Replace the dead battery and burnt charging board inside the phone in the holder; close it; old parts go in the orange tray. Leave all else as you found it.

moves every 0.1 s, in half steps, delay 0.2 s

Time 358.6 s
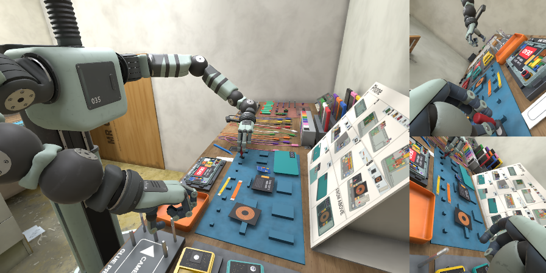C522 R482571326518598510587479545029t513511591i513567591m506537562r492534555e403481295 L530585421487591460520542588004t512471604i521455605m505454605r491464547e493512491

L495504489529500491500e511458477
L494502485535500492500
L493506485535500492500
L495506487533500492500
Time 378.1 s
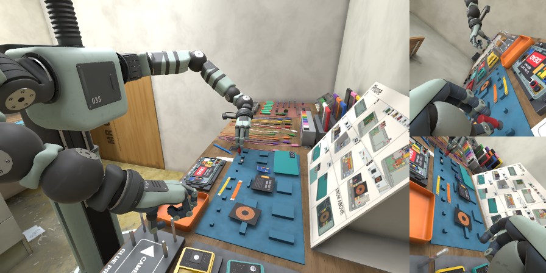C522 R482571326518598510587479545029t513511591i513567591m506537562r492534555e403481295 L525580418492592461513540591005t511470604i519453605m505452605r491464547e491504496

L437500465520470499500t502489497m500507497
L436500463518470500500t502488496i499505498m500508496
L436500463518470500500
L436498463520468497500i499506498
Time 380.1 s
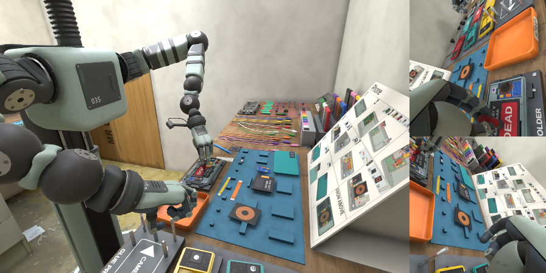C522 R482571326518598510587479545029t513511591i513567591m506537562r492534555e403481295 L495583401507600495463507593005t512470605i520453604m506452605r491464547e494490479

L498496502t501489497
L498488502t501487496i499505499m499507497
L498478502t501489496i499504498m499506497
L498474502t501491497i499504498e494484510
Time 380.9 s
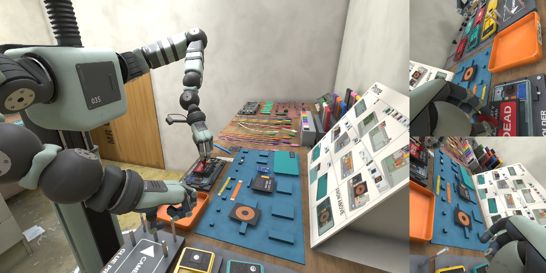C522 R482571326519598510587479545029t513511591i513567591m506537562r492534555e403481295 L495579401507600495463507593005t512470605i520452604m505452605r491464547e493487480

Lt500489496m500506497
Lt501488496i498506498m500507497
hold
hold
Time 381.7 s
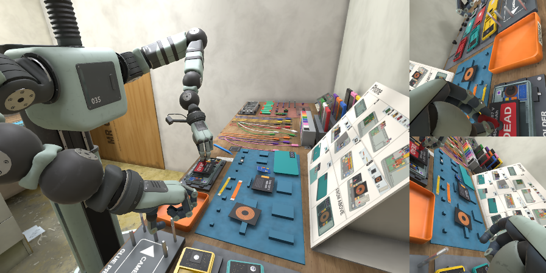C522 R482571326519598510587479545029t513511591i513567591m506537562r492534555e403481295 L495579401507600495463507593004t512469604i519452605m505452605r491464547e493486480

L470498447498504502500
L460496431498504502500
L453496420498506502500e505504413
L450496415497506503500
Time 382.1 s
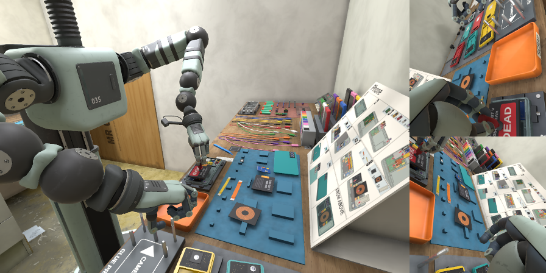C522 R482571326518598509587479545029t513511591i513567591m506537562r492534555e403481295 L489579390505600495465507593004t512469604i519452605m505452605r491464547e494486468

L449498413497506505500
L450498415497506505500
L456504426497504503500
L464512443497504503500
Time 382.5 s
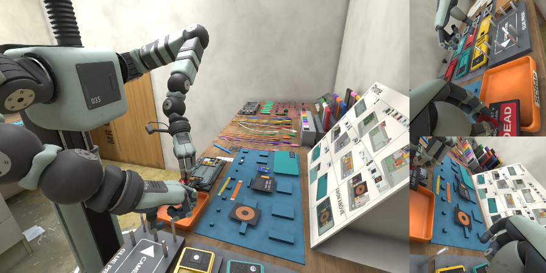C522 R482571326519598510587479545029t513511591i513567591m506537562r492534555e403481295 L479579372502600493469507595004t512469604i519452605m505452605r491464547e493487448

L480520468
L491524488t500488496
L498518500
L498510502e504518501
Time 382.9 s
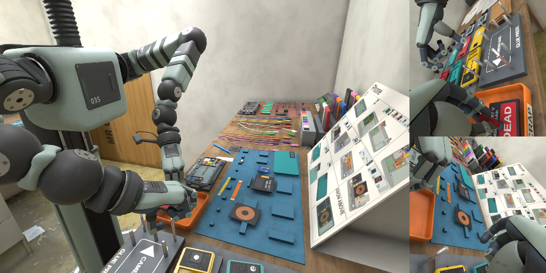C522 R482571326519598510587479545029t513511591i513567591m506537562r492534555e404481295 L474583363501600492470508595004t512469604i519452605m505452605r491464547e491491439

L498504502
L498504502
L498504502
L500504502
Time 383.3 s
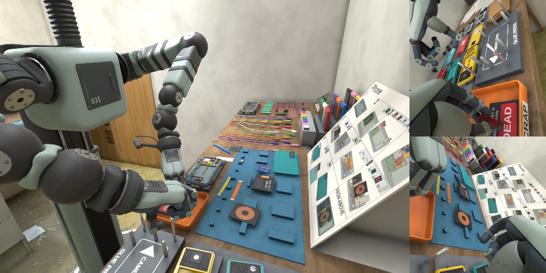C522 R482571326518598510587479545029t513511591i513567591m506537562r492534555e404481295 L474585363501600492470508595004t512469604i519452605m505452605r491464547e492494439

hold
L498502502
hold
hold
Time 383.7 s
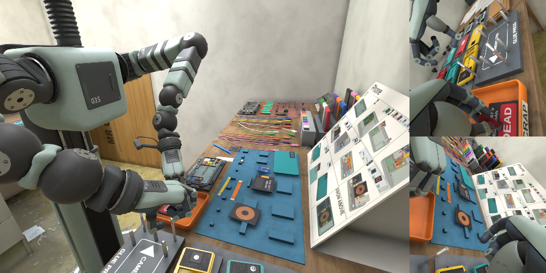C522 R482571326519598510587479545029t513511591i513567591m506537562r492534555e404481295 L474585363501600491470509595004t512469604i519453605m505452605r491464547e492494439

L496502509487500495500
L495502513473500492500
L496504517467500491500
L496504517467500491500
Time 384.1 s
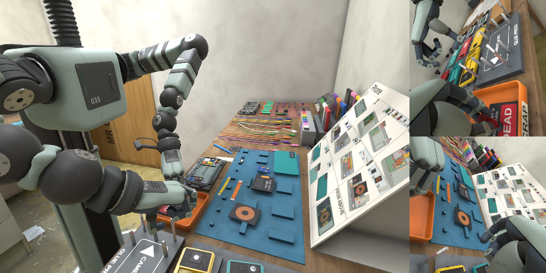C522 R482571326519598510587479545029t513511591i513567591m506537562r492534555e404481295 L474586363504598482471518594004t512469604i519452605m505452605r491464547e494497443

L494504520467500489500
L496504517467500489500t500490497i499508497
L498504517467498489500
L498504517469498491500
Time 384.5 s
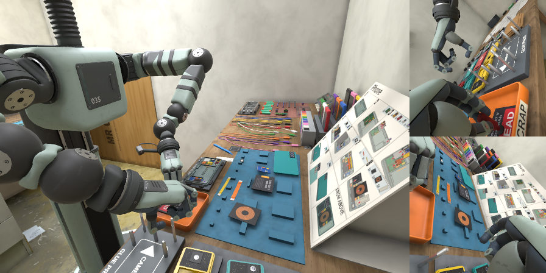C522 R482571326519598510587479545029t513511591i513567591m506537562r492534555e403481295 L473586366510591460473541587004t511468604i520451605m505451606r491464547e497509451

L499504515480498492500
L502500508
L500492500502500500500
L500484498507502503500
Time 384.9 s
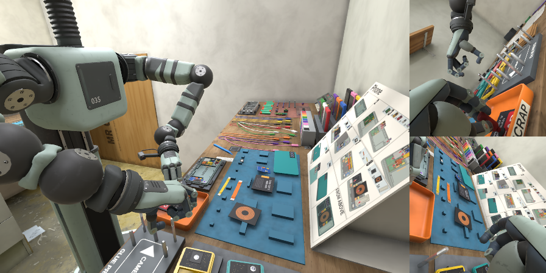C522 R482571326519598510587479545029t513511591i513567591m506537562r492534555e403481295 L473586367515584448474554580004t511467604i521451606m505450606r491464547e496520454

L499480494513502505500t501492498i497509496m500510495
L499478494518500506500
L500482498513500503500
Lt503488496i499506498m500508496
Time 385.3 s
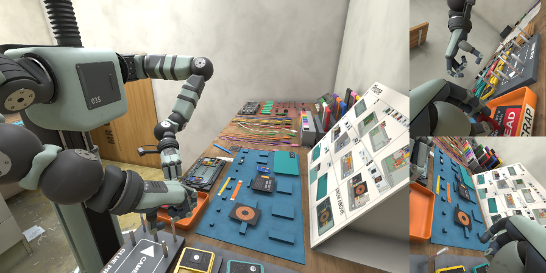C522 R482571326518598510587479545029t513511591i513567591m506537562r492534555e403481295 L473583366512589456473546585004t510470605i519453604m505452606r491464547e497509452

hold
hold
hold
hold
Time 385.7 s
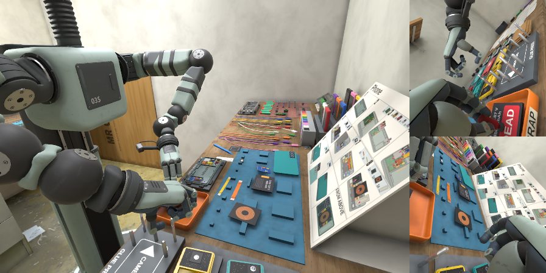C522 R482571326518598510587479545029t513511591i513567591m506537562r492534555e403481295 L473582366511590458473543586004t511470605i520453605m505452605r491464547e497506451

hold
L499502496513500505500
L500506490525500509500
L503504487531500509500
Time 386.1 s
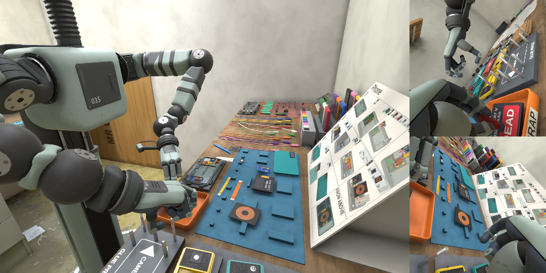C522 R482571326518598510587479545029t513511591i513567591m506537562r492534555e403481295 L473583366510592461473540587004t511470605i520453605m505452605r491464547e496504450

L502506489533500511500
L504506491533500511500
L503506493531498509500e483478463
L503506497519498504500
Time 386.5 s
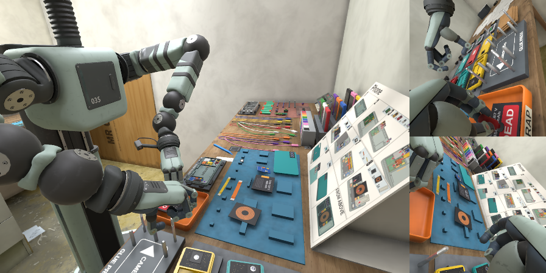C522 R482571326519598510587479545029t513511591i513567591m506537562r492534555e403481295 L474584363503598483471517594004t512470605i520453605m505452605r491464547e493493441

L502508500509500502500
L501506496515500505500
L502506491527500508500
L503506487535500510500
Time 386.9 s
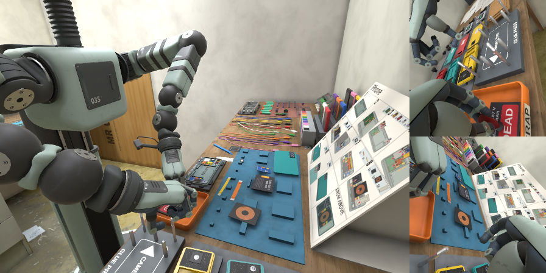C522 R482571326519598509587479545029t513511591i513567591m506537562r492534555e404481295 L474585362499600495470505595004t512470605i520453605m505453605r491464547e491492437

L503508485537502510500m500505498
L503508487535502510500
L504506489533500511500
L501506496522500507500
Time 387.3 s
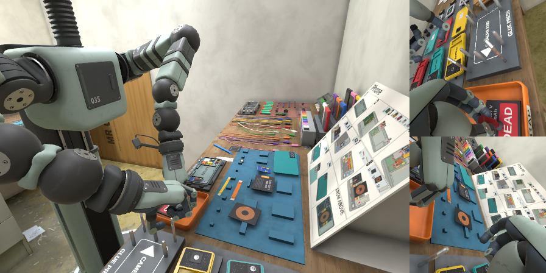C522 R482571326519598510587479545029t513511591i513567591m506537562r492534555e404481295 L475586360492598520471479593005t512471605i519454604m506453605r491464547e484489426

L498504500
L497496507498500498500
L496488509491500496500
L496482511485502495500t502486495i499505498
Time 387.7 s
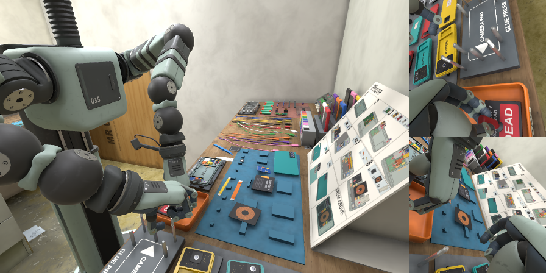C522 R482571326519598510587479545029t513511591i513567591m506537562r492534555e404481295 L475585359489595529471469591005t512471605i519454605m506453605r491464547e482489422

L496480511480502494500
L498486509485500495500
Lt502491497i499504498m499504498
L498498502500500500500
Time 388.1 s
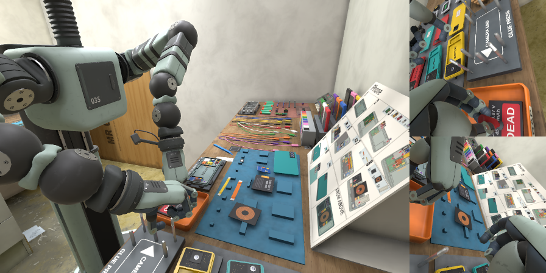C522 R482571326518598510587479545029t513511591i513567591m506537562r492534555e404481295 L475582360493598518470481594005t512470605i520453605m506452605r491464547e485486428

hold
hold
hold
hold
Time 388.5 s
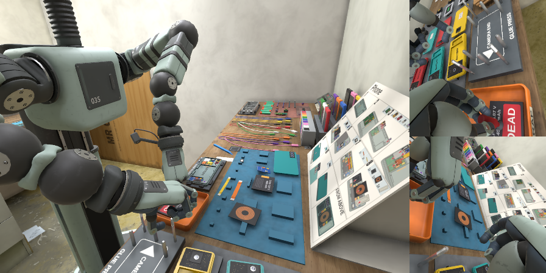C522 R482571326519598510587479545029t513511591i513567591m506537562r492534555e404481295 L475582360492598518470481594005t512470605i520452605m505453605r491464547e485486428

hold
L499500504
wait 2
L498498502
hold
L499492506498498500500
L503484514498494498500
L510482526495486495500
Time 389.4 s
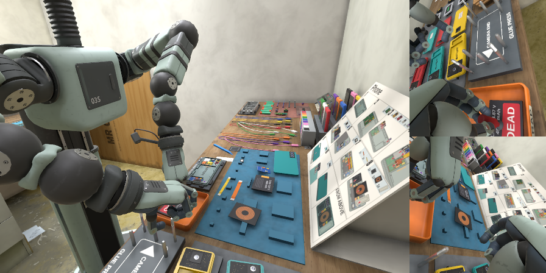C522 R482571326519598510587479545029t513511591i513567591m506537562r492534555e404481295 L475582361492598518470481594005t512470605i520452605m505453605r491464547e485486429

L517488545492476492500t500491497
L521496557491468490500
L522500561489466488500
L522500561489466488500e510498526
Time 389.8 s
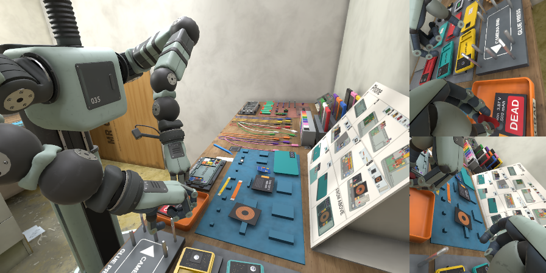C522 R482571326519598510587479545029t513511591i513567591m506537562r492534555e404481295 L478579367494599513458486590005t512470605i520452605m505453605r491464547e487482435

L522500559489466488500e509500523
L522500559490466490500
L522500559490466490500
L518502553491470490500
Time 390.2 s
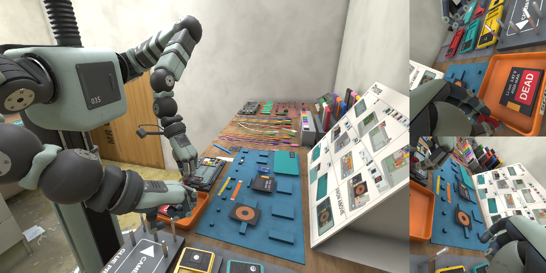C522 R482571326518598510587479545029t513511591i513567591m506537562r492534555e404481295 L483580379501600504436498577005t512470604i520452605m505452605r491464547e488481440

L513504540494476491500
L508506525497486495500
L503504512498494498500
L499500506500498500500
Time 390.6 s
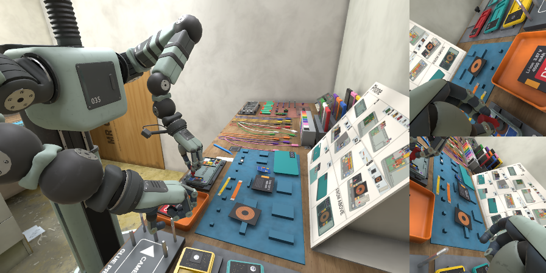C522 R482571326519598510587479545029t513511591i513567591m506537562r492534555e403481295 L487580388507600499422507563005t512470604i520452604m505452605r491464547e488481438

hold
hold
L500508500497500497500
L502516502495500495500
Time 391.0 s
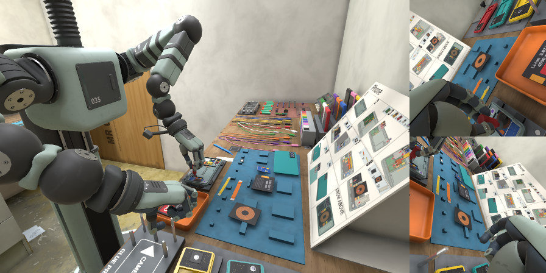C522 R482571326519598510587479545029t513511591i513567591m506537562r492534555e403481295 L487580389507600498421507561005t512470604i520452604m505452605r491464547e488481438

L500520502
L500516502
L498508502
Lt501490497i499505498
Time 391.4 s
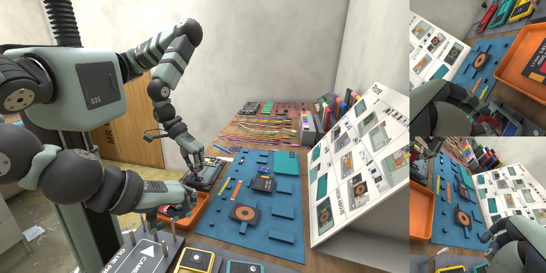C522 R482571326519598510587479545029t513511591i513567591m506537562r492534555e404481295 L488584389510599496422510561005t512470604i520452605m505453605r491464547e489485437

L499496506t501489497i499507498m500505498
L499488506m500506497
L499480504t501489497
L498474502t501492498i498505498m500505498
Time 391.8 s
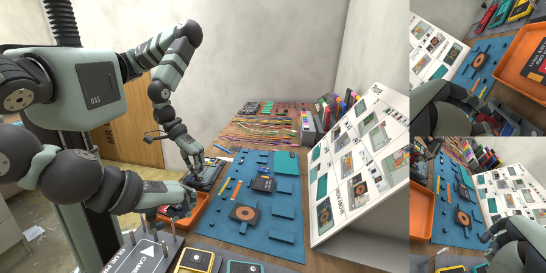C522 R482571326519598510587479545029t513511591i513567591m506537562r492534555e404481295 L488583389510599496422510561004t512469604i520452605m505452605r491464547e489484437

L496480501
Lm500504498
L498498502t501491497
hold
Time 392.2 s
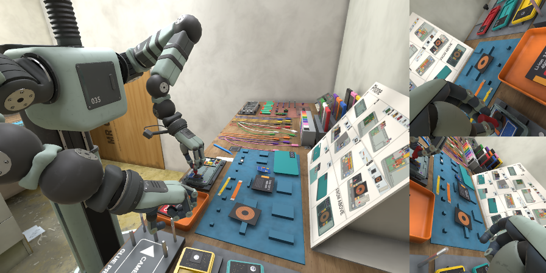C522 R482571326519598510587479545029t513511591i513567591m506537562r492534555e404481295 L488579389510599496422510561005t512470605i519452605m505453605r491464547e488481438

hold
L498494498500506498500
L498488492500514498500
L499488486502524500500e516502542
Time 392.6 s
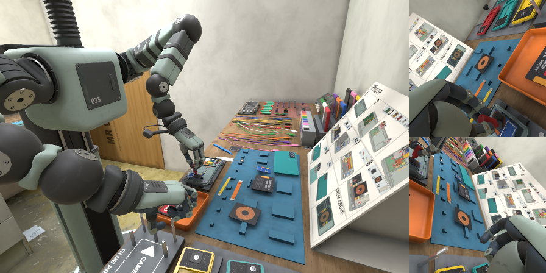C522 R482571326518598510587479545029t513511591i513567591m506537562r492534555e404481295 L488579389510599496422510561005t512470605i519452605m505452605r491464547e488481439

L498494482502532500500
L497498480502536498500
L497498480502538498500
L497498480502538498500
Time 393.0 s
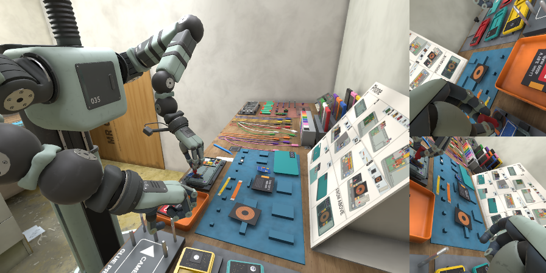C522 R482571326519598510587479545029t513511591i513567591m506537562r492534555e404481295 L488578385510599496435509575005t512470605i519452605m505452605r491464547e491481447

L497498480500536498500
L497498480500536498500
L499498480502538498500
L499496480502538498500
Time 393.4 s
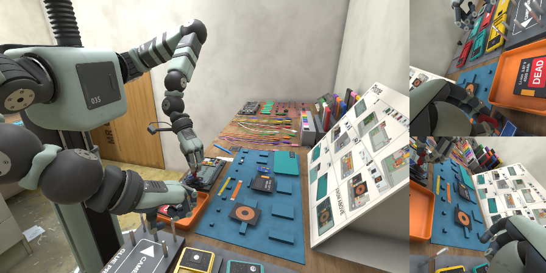C522 R482571326519598510587479545029t513511591i513567591m506537562r492534555e403481295 L487578381509599494457509590005t512470605i519452605m505452605r491464547e493483454

L497496478502536498500
L497498480502536498500
L497500480502538498500e504514499
L497500480500536498500
